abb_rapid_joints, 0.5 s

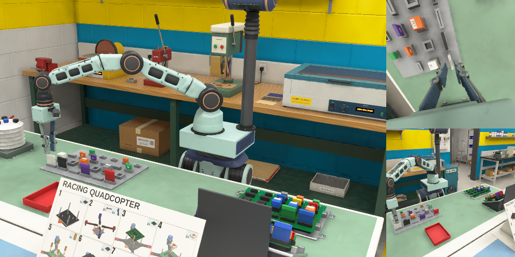R joints 50 59 4 47 -4 74 -138, 474 -501 93, 0 1 -100, 100 2 0, 22. Torso joints 371. Base. Camera 1628 828 744, -83 -47 -32, -50 87 2
MoveAbsJ [50.2,58.8,4.1,47.5,-3.6,74.1,-137.9], vmax, fine, tool0;
g_MoveTo 21.9;
Set_torso [371.0];
Set_base [0.0,0.0,0.0];

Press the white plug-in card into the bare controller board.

MoveAbsJ [50.0,59.9,4.2,49.1,-3.7,71.3,-137.6], vmax, fine, tool0;
Set_base [-0.1,0.0,0.0];
